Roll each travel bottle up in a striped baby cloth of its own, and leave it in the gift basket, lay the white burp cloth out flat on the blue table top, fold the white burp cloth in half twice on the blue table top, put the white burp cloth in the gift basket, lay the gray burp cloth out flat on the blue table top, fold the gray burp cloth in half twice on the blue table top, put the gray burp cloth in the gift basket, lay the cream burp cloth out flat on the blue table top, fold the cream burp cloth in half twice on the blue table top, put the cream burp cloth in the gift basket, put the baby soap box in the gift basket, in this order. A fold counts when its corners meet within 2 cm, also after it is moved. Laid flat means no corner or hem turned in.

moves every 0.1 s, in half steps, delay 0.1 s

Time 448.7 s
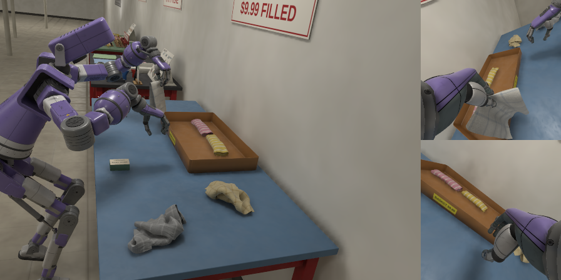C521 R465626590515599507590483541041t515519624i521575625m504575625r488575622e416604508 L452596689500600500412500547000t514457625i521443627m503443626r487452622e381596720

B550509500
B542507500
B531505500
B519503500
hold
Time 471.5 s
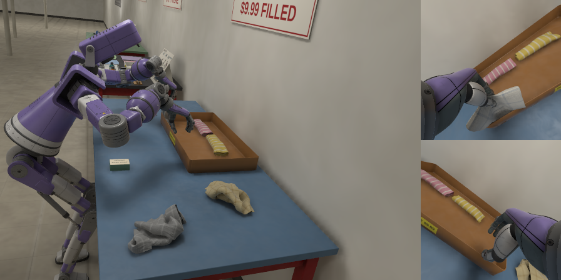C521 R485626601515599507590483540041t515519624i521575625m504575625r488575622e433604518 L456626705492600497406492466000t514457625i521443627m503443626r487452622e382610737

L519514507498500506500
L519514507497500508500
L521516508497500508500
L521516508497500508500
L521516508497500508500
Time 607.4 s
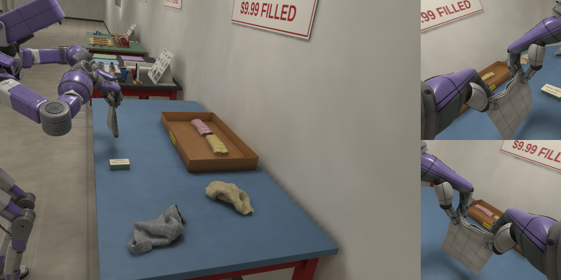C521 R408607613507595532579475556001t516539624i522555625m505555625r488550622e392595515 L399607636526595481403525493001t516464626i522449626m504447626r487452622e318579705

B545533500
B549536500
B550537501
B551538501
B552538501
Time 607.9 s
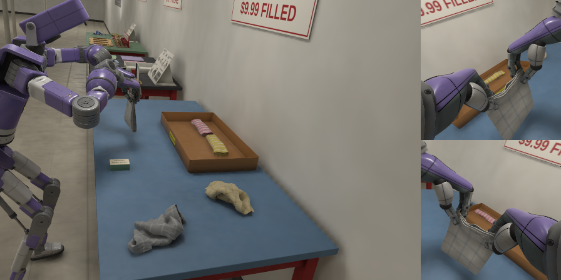C521 R427608642507595531579475557001t516539624i522555625m505555625r488550622e409595541 L418607665525595481403525493001t516464626i522449626m504447626r487452622e335579731

B551538500
B548535500
B545533501
B541530501
B536526501
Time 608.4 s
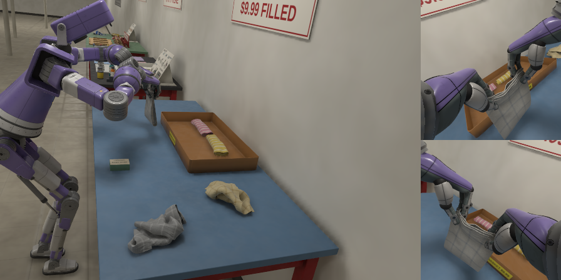C521 R442608666507595531578475557001t516539624i522555625m505555625r488550622e426595568 L433607689525595481403524493001t516464626i522449626m504447626r487452622e351579757

B531523500
B525518500
B517513500
B509507500
hold
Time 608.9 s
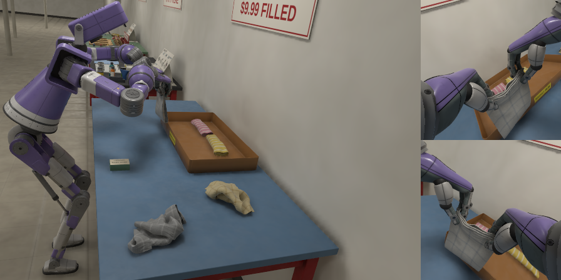C521 R452608680507595531578476557001t516539624i522555625m505555625r488550622e434595580 L443608704525595481403524493001t516464626i522449626m504447626r487452622e359579770

hold
hold
hold
hold
hold
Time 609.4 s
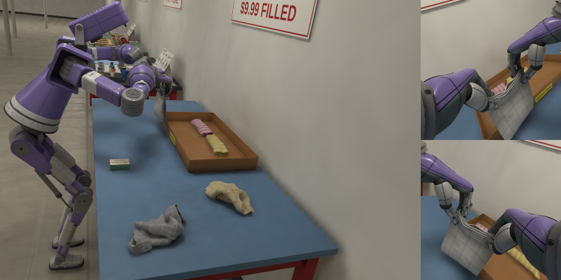C521 R451608680507595531578475557001t516539624i522555625m505555625r488550622e434595580 L442608703525595481403524493001t516464626i522449626m504447626r487452622e359579770

hold
hold
hold
hold
hold
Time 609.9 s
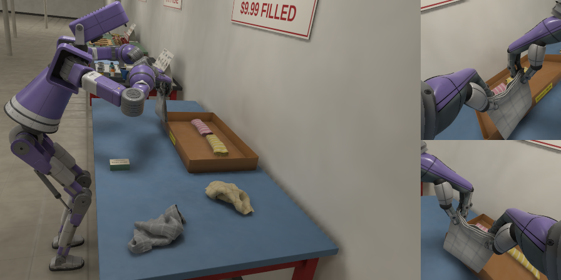C521 R451608680507595531578475557001t516539624i522555625m505555625r488550622e434595580 L442608703525595481403525493001t516464626i522449626m504447626r487452622e359579770

hold
R506504502499500502500 L506504502499500502500
R511510504497500503500 L511510504500500504500
R516518508493500506500 L519518507499500508500
R524522511493500508500 L524524509500500511500
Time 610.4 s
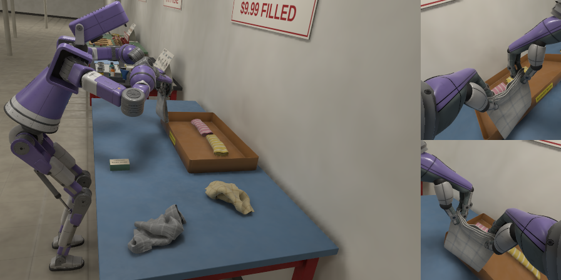C521 R453610681505596529579478557001t516539624i522555625m505555625r488550622e435596581 L445609704523595481403522493001t516464626i522449626m504447626r487452622e361579769

R529526513493500508500 L532528512500502511500
R534530513494500511500 L536532511500502513500
R536532513494500511500 L539532515498500512500
R537534516495500509500 L539532515498500510500
R537532514495500509500 L537532514499500508500
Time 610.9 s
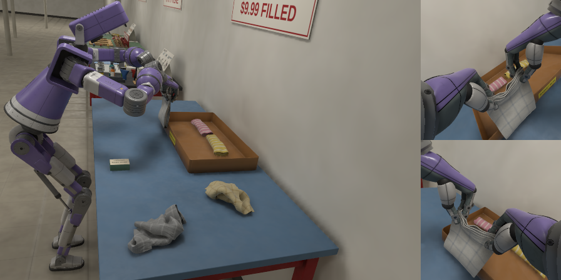C521 R461617684497597524580488558001t516539624i522555625m505555625r488550622e436597587 L453617707513597480401512493001t516464626i522449626m504447626r487452622e367581766

R537532514495500509500 L537532514499500508500
R539532515495500507500 L539532515499500508500
R537532514497500507500 L537532514499500508500e525502484
R538534512497500507500 L537534514498500510500
R536534511495500507500 L537532514499500508500
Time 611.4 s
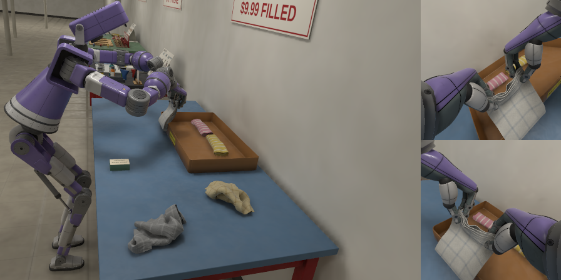C521 R471625688489597520581497559001t516539624i522555625m505555625r488550622e437599594 L462626711504598478400503494001t516464626i522449626m504447626r487452622e374583761

R536534513495500507500 L536536513499500508500
R536536513495500507500 L533536515499498508500
R532538512495500507500 L532538512499498508500
R532538512495502507500 L532538512499500508500
R533538510493502506500e504496536 L532538512501500509500
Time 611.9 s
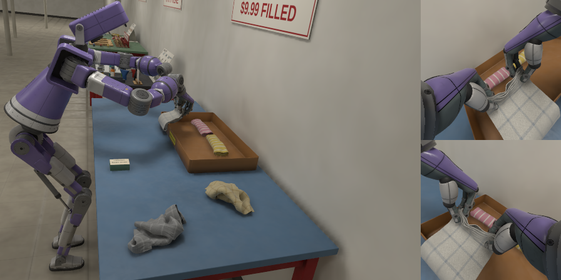C521 R480636691482597515581506559001t516539624i522555625m505555625r488550622e438601602 L472636714495597477400494493001t516464626i522449626m504447626r487452622e381587755

R530540511493500506500 L532538512501500509500
R530540511495500507500 L530542511501500509500
R530542511495500507500 L530542511500500506500
R531542509496500505500 L530542511500500506500
R528540511497500503500 L528540511500500506500
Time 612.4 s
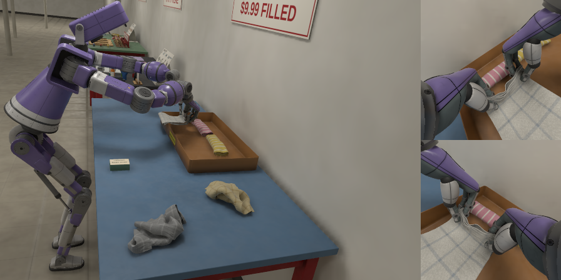C521 R487646694476596510580514558001t516539624i522555625m505555625r488550622e437601613 L479646717489597477401487494001t516464626i522449626m504447626r487452622e389591746

R524538509497500503500 L524536509500500504500
R521530508 L521532508501498503500
R515524506497500501500 L515526506
R512516502 L511516504499500502500
R506508502 L505508504
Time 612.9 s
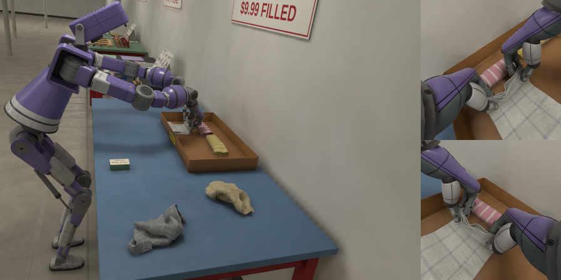C521 R493654696473596508579518558001t516539624i522555625m505555625r488550622e436601623 L484654719485596476402483493001t516464626i522449626m504447626r487452622e394595737

hold
L499500502503500499500
hold
hold
R503506499 L502506501
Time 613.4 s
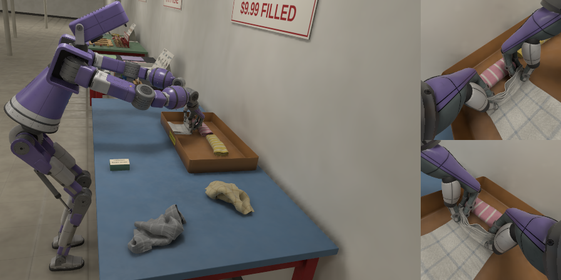C521 R493655696473596508580517558001t516539624i522555625m505555625r488550622e436601623 L485655719485596477402483493001t516464626i522449626m504447626r487452622e394595737

R504512501500502500500 L503512503
R504516501 L503516503
R502514501 L503516503t501474491
R502514501 L503516503500502500500
R504512501 L503514503t501475491
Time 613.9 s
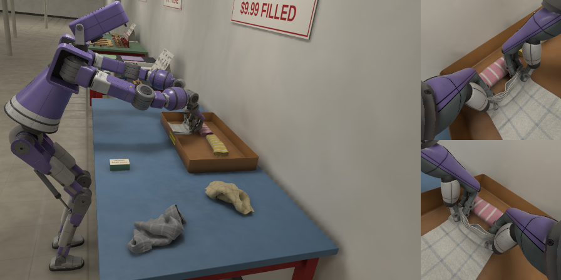C521 R494658696473596508580517557001t516539624i522555625m505555625r488550622e435602625 L486658720485596477402483494001t516464626i522449626m504447626r487452622e396596734

R504508501t501511496i499493497m500497498r500501500 L503510503t500480493i498508497m501505497r500498500
R502504501t500503499i499498499m500500499r500505500 Lt499491496i499500499m501499498r500493500
Rt499498501i499502501m499502500r500507500 Lt499499498i499493501m500496499r501493499
Rt499497501i499502500m499502500r500506500 Li500491500m500496499r501492500
Rt499497501 Li500489500m500496500r500495500
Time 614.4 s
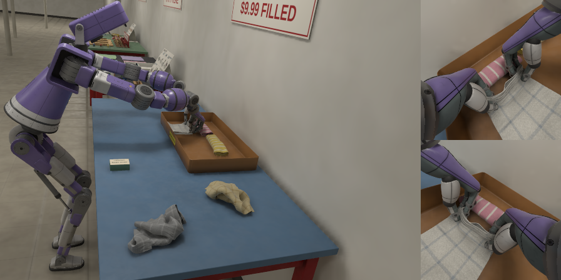C521 R494660697473596508580517557005t515537624i521557626m504557625r488556622e435602626 L486660720485596477402483494005t516464625i521444627m504444625r488445621e396597733

Rm500501500 Lt499500499m500498500
Rt500499500 Li500501499
Rt500498500i500502500m500503500r500503500 Lt500504500i500501499m500498500r500497500
Rt500498500i500503500 L502500501
R502500501t500498500r500503500 Lm500498500
